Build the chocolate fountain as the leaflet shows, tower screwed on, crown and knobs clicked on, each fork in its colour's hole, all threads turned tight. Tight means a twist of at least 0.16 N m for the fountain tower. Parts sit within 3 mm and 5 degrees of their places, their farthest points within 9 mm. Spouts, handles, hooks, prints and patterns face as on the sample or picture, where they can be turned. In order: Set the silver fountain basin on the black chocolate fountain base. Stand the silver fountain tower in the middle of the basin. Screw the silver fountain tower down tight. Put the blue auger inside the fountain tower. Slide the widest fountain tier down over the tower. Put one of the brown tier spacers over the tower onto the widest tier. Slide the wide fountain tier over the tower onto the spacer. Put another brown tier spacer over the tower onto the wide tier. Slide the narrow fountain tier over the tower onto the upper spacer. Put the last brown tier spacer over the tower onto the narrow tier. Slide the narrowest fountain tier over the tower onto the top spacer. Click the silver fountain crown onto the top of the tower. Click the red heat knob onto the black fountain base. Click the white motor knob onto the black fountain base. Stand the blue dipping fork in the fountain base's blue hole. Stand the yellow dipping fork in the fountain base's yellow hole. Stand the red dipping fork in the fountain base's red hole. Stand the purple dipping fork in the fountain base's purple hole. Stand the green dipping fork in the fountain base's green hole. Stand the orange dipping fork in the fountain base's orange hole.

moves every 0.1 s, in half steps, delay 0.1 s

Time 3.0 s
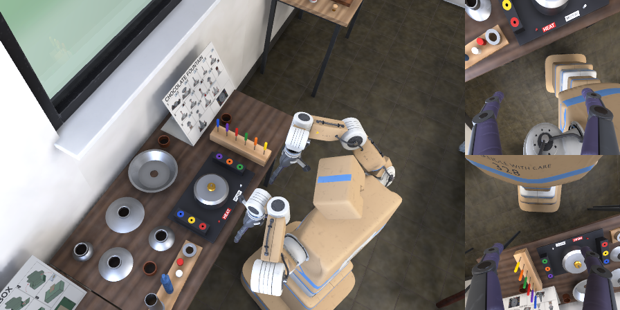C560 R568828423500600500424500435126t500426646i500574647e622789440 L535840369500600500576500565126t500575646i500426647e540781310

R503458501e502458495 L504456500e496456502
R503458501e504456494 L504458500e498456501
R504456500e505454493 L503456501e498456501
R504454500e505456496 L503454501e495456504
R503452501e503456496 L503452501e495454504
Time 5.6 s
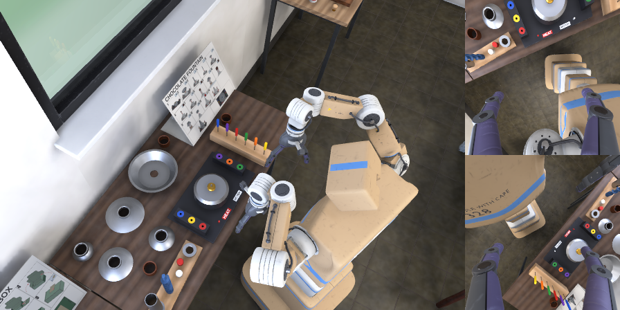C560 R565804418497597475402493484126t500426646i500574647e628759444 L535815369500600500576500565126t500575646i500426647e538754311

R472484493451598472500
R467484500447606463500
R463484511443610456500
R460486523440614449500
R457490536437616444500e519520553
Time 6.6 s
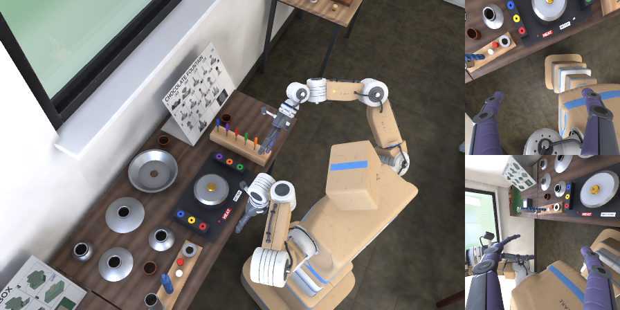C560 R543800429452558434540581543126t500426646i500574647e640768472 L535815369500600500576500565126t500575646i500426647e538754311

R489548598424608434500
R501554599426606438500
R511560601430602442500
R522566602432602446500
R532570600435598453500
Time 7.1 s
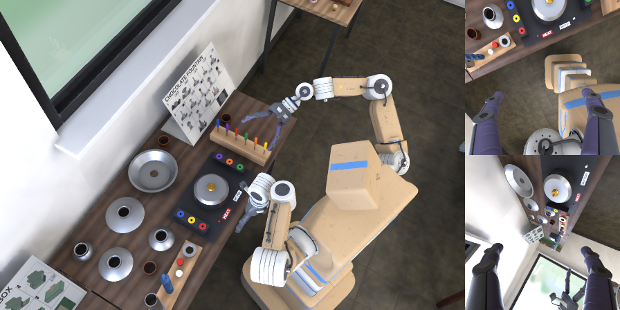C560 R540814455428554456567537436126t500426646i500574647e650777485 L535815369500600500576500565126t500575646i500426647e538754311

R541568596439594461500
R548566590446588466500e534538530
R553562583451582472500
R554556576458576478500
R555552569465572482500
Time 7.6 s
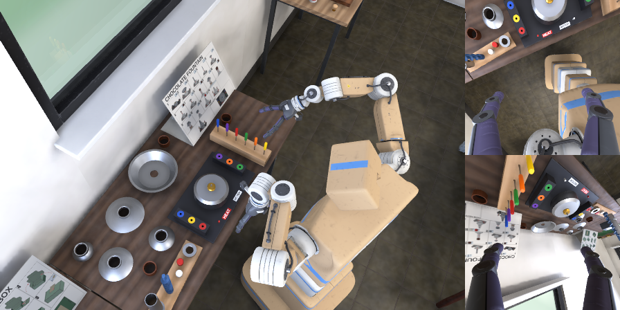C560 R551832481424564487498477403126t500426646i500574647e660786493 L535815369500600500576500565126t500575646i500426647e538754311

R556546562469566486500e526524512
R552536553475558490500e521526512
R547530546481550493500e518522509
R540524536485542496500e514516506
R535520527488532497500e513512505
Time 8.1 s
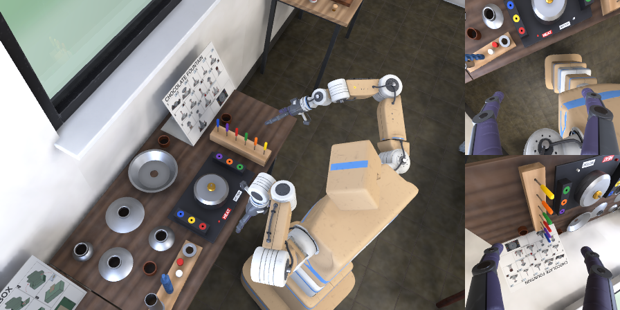C560 R564844497430571510446457428126t500426646i500574647e668792496 L535815369500600500576500565126t500575646i500426647e538754311

R525510519492522497500e508508503
R517504512495514498500
R508502503
R502498499500502500500
hold
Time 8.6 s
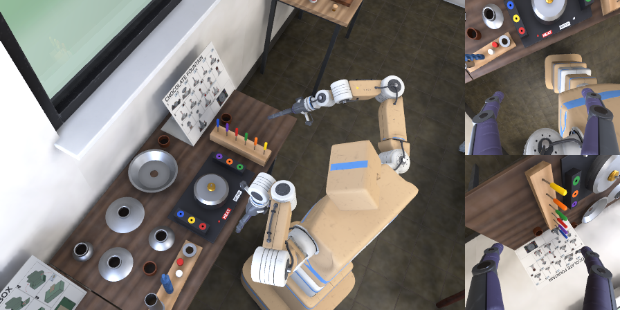C560 R570847502434573517433453443126t500426646i500574647e670794497 L535815369500600500576500565126t500575646i500426647e538754311

hold
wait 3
R503496496
hold
hold
hold
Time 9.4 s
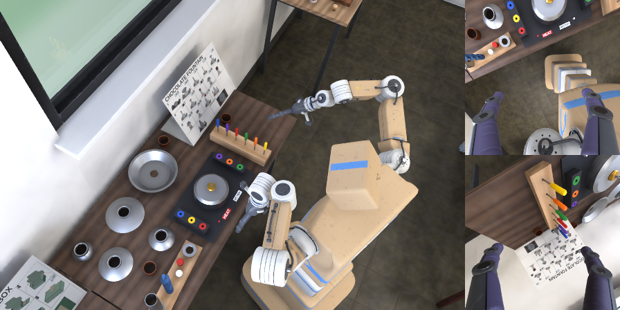C560 R570847502434573517433453443126t500426646i500574647e670794497 L535815369500600500576500565126t500575646i500426647e538754311

R502496499
L497498499502496499500
L490496498506490499500
L483494497511480499500
L474494497516470497500e492516470
L463494498522462494500e490522460
L454492497527454491500e486530453
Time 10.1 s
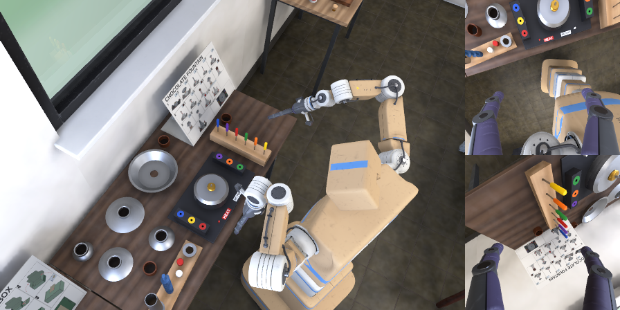C560 R570847502434573517433453443126t500426646i500574647e670794497 L532815370501600505569496572126t500575646i500426647e537756307

R501498497 L447494496530446488500e482540449
L441498497534438484500e478552444
L437502497536432478500e473562444
L433508499537430471500e470570446
L428516503537426462500e463580451
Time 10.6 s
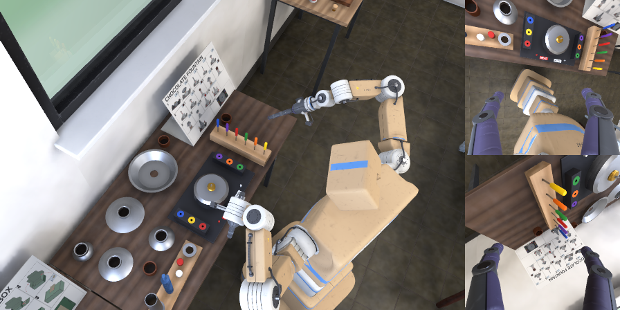C560 R570847502434573517433453443126t500426646i500574647e670794497 L519814370504595532528468591126t500575646i500426647e531768293

L430524511537426453500e456590459
L433534523536426445500e450598471
L439542536533432440500e447600486
L447548552528434433500e441602502
L459554571524440429500e435600522
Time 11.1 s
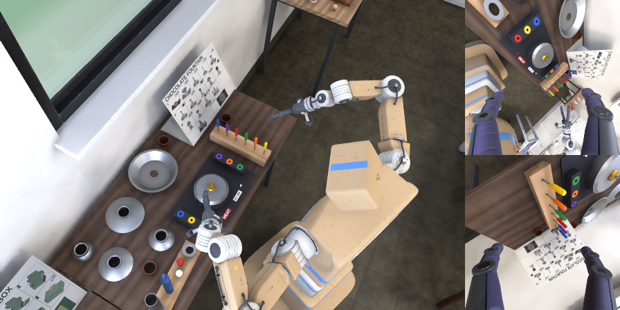C560 R570847502434573517433453443126t500426646i500574647e670794497 L499821376509574567446447566126t500575646i500426647e520792283

L473558588517446425500e432594539
L491556602511454426500e432580557
L509554616503458428500e433568574
Re497500499 L525554626497462428500e436554588
L538550626490466434500e442536597
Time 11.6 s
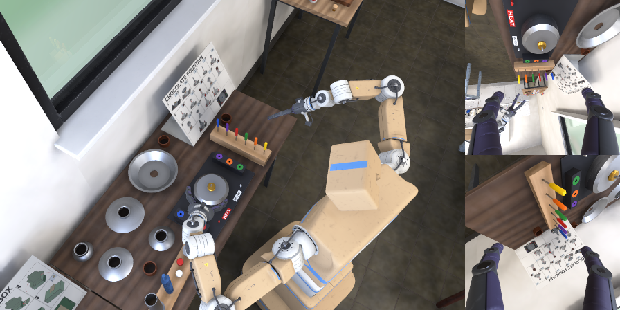C560 R570847502434573517433453443126t500426646i500574647e670794497 L493836400518556581403494525126t500575646i500426647e503814295

L548544623486468443500e448518605
L556542613481470451500e459498604
L558542603477470460500e468486609
L554540589475470467500e477474604
L548538577477470475500e487466597
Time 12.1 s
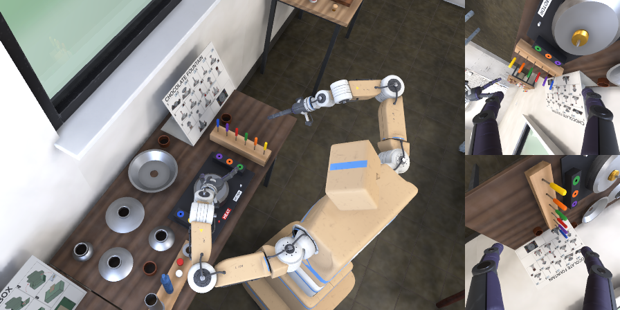C560 R570847502434573518433453443126t500426646i500574647e670793496 L505849430523558578410543495126t500575646i500426647e492817321

L537534562479470484500e496456588
L526530550482468491500e503450581
L517528541485468496500e509450573
L506522531487470500500e512452563
L498514523489474501500e514456553
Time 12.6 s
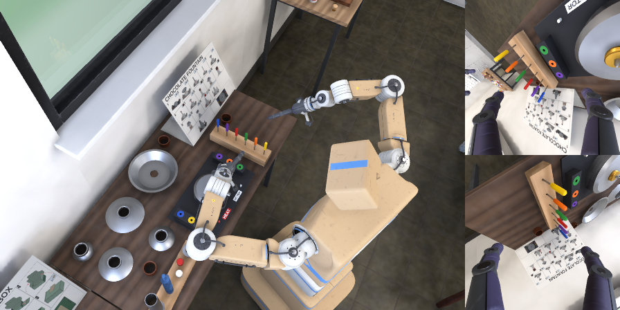C560 R570847502434573517433453443126t500426646i500574647e670794497 L513859446512569571423552463126t500575646i500426647e491806343

L493512517493476503500e515460546
L489508510495480504500e514468533
L488502508497484504500e513472527
L491500504499488503500e510484522
Le506492513
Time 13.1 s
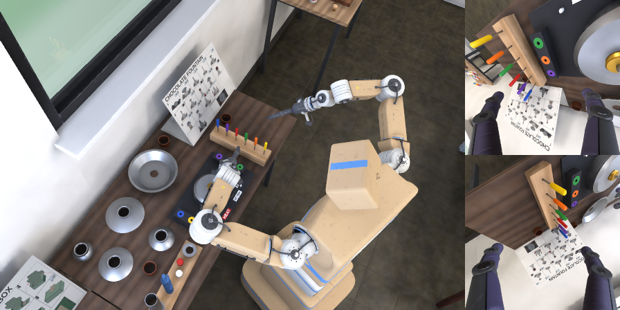C560 R570847502434573517433453443126t500426646i500574647e670793497 L511862450497573568431548446126t500575646i500426647e495797353

hold
hold
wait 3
L501496497
L501494497500498500500
hold
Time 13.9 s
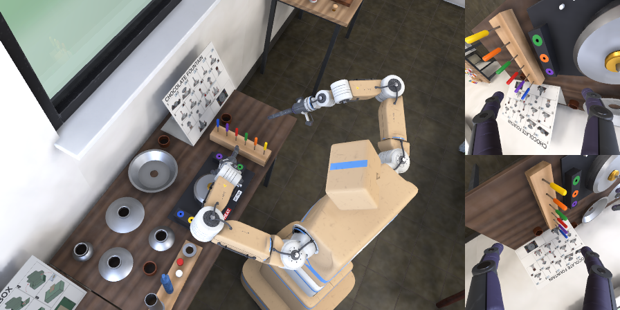C560 R570847502434573517433453443126t500426646i500574647e671793496 L510862451494573568432547443126t500575646i500426647e495795354

hold
hold
B502502502
B507508509
B515517518
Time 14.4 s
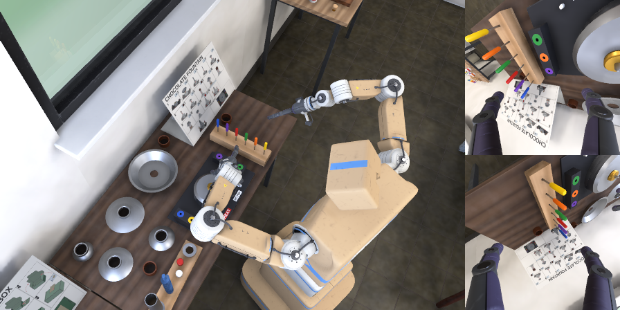C560 R570847502434573517433453443126t500426646i500574647e670793497 L510862451493573568433547442126t500575646i500426647e495795354

L496500495 B522527527
B529535535
B535542543
R500496496 B538546547
B540550550
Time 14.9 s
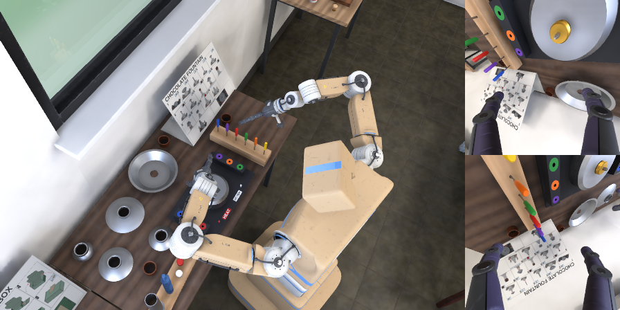C560 R533847494432573509440453435126t500426646i500574647e638793500 L479862436485573566441547435126t500575646i500426647e479795340

B539549549
B539549549
B536544546
B532538540
B526530532
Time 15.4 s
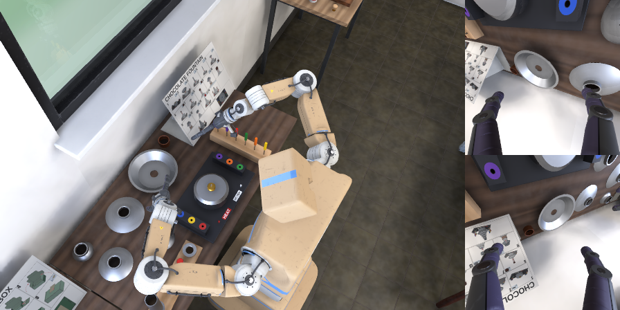C560 R487847477432573498451453427126t500426646i500574647e585793499 L443862411475573563451547426126t500575646i500426647e456795314

B519522522
B510513513
hold
hold
hold
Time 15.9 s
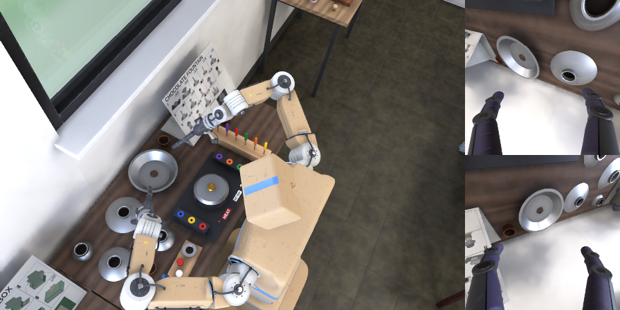C560 R467847466432573494457453423126t500426646i500574647e563793496 L428862398471573561457547423126t500575646i500426647e448795302

hold
hold
hold
hold
hold
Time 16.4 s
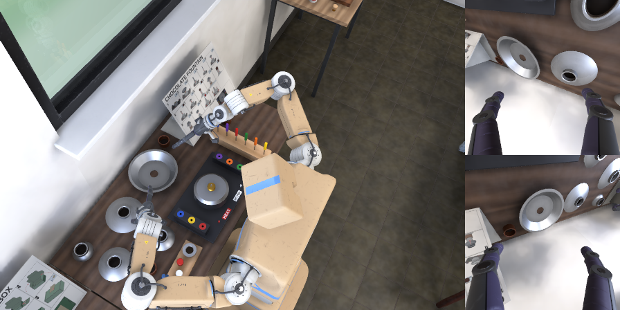C560 R467847467432573493456453423126t500426646i500574647e563793496 L428862398471573561457547423126t500575646i500426647e448795302

hold
hold
R495518503t500511500i500490500 L499510512t500489500i500511500
R484540508t500512500i500488500 L495526527t500488500i500512500
R474568515t500511500i500489500 L491546546t500489500i500511500
R467584520t500507499i500490499 L487556557t500493499i500510499
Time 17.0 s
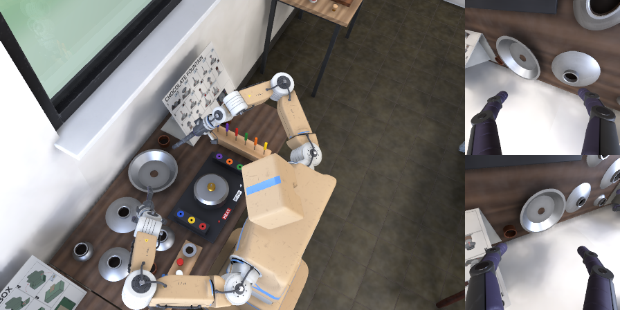C560 R466851468432573494456453423113t500435647i500565647e562796497 L428865401471573561457547423114t500565647i500435647e447797305

R464594522t500506500i500489500 L487560562t500494500i500511500
R463596520t500505500i500489500e466552494 L488562563t500495500i500511500
R465594519t500506500i500488500e464552490 L489560561t500494500i500512500e502544570
R465590519t500507500i500489500 L488560559t500493500i500512500e506546573
R468580517501498502500t500508500i500489500 L490552554t500492500i500512500
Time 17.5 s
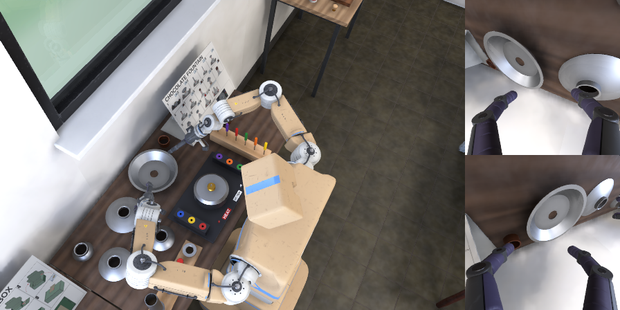C560 R457873473433573493456453423090t500444646i500551647e554809496 L424880415471574561457547423091t500556646i500449647e446807322

R474568515t500508500i500488500 L493546546t500492500i500512500
R482546509t500508500i500488500 L495528531t500492500i500512500
R491526504t500508500i500488500 L497516517501498502500t500492500i500512500
R497510499t500508500i500495500 L501506506t500492500i500505500
R499502498t500511500i500494500 Lt500489500i500505500
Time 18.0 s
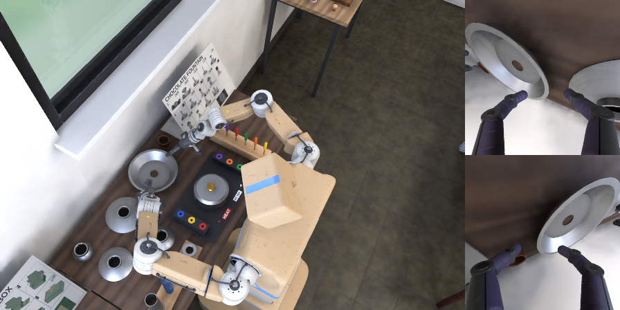C560 R450891477432573493457453423060t500456646i500533647e548819494 L422891427471574561457547423060t500544646i500467647e449816334

R501498497t500512500 Lt500488500
Rt500501500 Lt500499500
Rt500509497i500484495 Lt500491498i500516496
Rt500505500i500499500 Lt500495500i500501500
Rt500511498i500488496 Lt500489498i500512497
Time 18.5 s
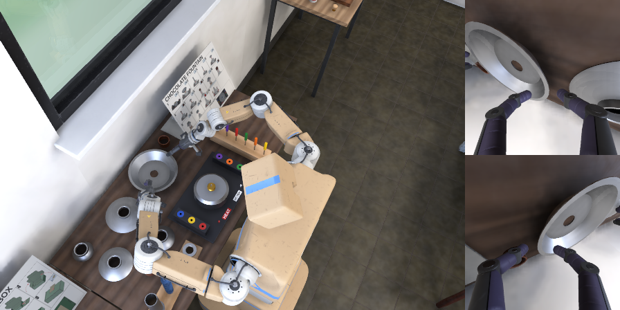C560 R449892477432573493457453423037t500469646i500523646e548820493 L422892428470573561457547423038t500531646i500476646e449816334

Rt500500501i500507502 Lt500500501i500493502
Rt500503501i500498502 L499498498t500496501i500503501
R496502497t500502501 L499502503t500497501i500502501
R489510496t500504500 L497510508t500495500
R481520493t500505500i500494500 L491520513t500494500i500505500
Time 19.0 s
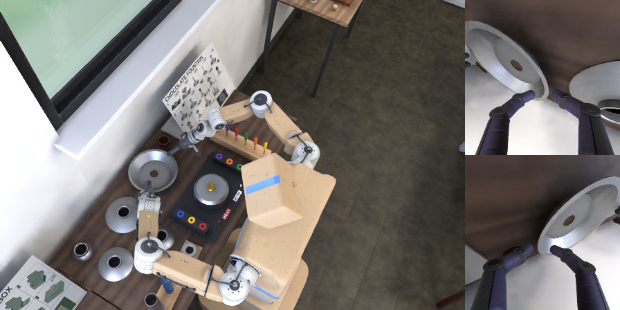C560 R449893477432573493457453423025t500477646i500519647e548820493 L422893428470573561457547423024t500522646i500481646e449817335

R476524492t500505500i500494499 L488526517t500495500i500504500
R473526491t500504500i500494499 L489528519t500495500i500504500
R476524492t500505500i500494500 L490524516t500495500i500505500
R481518493t500505500i500495500 L493518512t500495500
R491510495t500505500i500495500 L495510509t500495500i500504500
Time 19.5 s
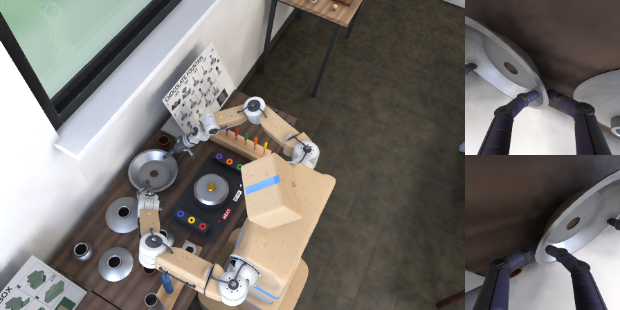C560 R442899476432573493457453423011t500484646i500512647e541825488 L419900433470574561457547423010t500514646i500488646e452823341

R498502496t500505500i500495500 Lt500495500i500505500
Rt500501500i500499500 Lt500495500i500500501
R501498497t500507497i500489495 Lt500499500i500501500
Rt500516491i500476485 Lt500490495i500515493
Rt500525485i500466476 Lt500481489i500529483
